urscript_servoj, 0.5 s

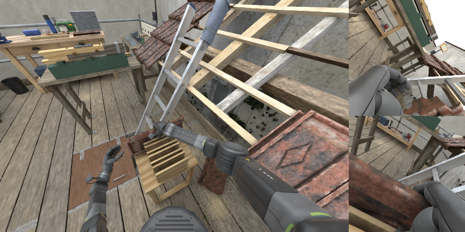R joints 61 -1 -82 49 31 -28 46, 606 121 679, 12 23 -97, 87 44 21, 50, tips 15 14 124, 21 79 125, 4 79 125, -13 80 122, -27 82 109. L joints 11 5 36 49 126 -57 -39, 491 349 656, 71 -69 17, -70 -71 5, 47, tips 15 -16 124, 21 -77 126, 4 -78 125, -12 -78 122, -28 -80 109. Torso joints 242. Base. Head 0 40. Camera 120 2 1333, 71 0 -71, 0 -100 0
servoj([1.0583, -0.0096, -1.4281, 0.8639, 0.5358, -0.4924, 0.8108]) # right
rq_move(122) # right
set_thumb([0.015, 0.014, 0.124]) # right
set_index([0.021, 0.079, 0.125]) # right
set_middle([0.004, 0.079, 0.125]) # right
set_ring([-0.013, 0.080, 0.122]) # right
set_little([-0.027, 0.082, 0.109]) # right
servoj([0.1961, 0.0817, 0.6299, 0.8523, 2.1924, -0.9949, -0.6786]) # left
rq_move(130) # left
set_thumb([0.015, -0.016, 0.124]) # left
set_index([0.021, -0.077, 0.126]) # left
set_middle([0.004, -0.078, 0.125]) # left
set_ring([-0.012, -0.078, 0.122]) # left
set_little([-0.028, -0.080, 0.109]) # left
set_torso([0.242])
set_base([0.000, 0.000, 0.0000])
set_head([-0.0004, 0.6990])

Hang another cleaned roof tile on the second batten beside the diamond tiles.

servoj([1.0569, -0.0104, -1.4272, 0.8596, 0.5351, -0.4883, 0.8126]) # right
rq_move(249) # right
set_thumb([0.020, 0.051, 0.119]) # right
set_index([0.022, 0.067, 0.126]) # right
set_middle([0.004, 0.064, 0.125]) # right
set_ring([-0.013, 0.066, 0.121]) # right
set_little([-0.028, 0.070, 0.110]) # right
servoj([0.1946, 0.0807, 0.6297, 0.8556, 2.1922, -0.9942, -0.6776]) # left
set_thumb([0.015, -0.015, 0.125]) # left
set_middle([0.004, -0.078, 0.126]) # left
set_base([0.000, 0.000, 0.0002])
